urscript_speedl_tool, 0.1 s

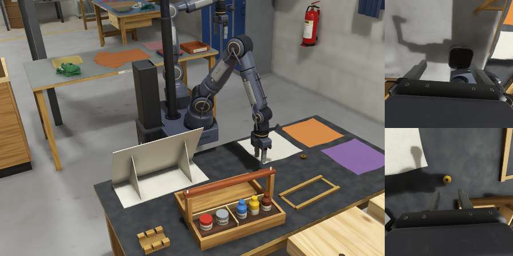R 276 965 1459, 0 100 0, 36 0 -93, 46. L 146 578 2230, 0 100 0, 40 0 -92, 110. Base. Camera 1060, -2 48 88, 100 4 0

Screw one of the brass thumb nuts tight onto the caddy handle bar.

speedl(in_tool([0.039, -0.014, 0.100, 0.00, 0.00, 0.00]), a=5) # right
rq_move(148) # right
speedl(in_tool([0.000, 0.000, 0.000, 0.00, 0.00, 0.00]), a=5) # left
rq_move(0) # left
set_base([0.000, 0.000, 0.00])
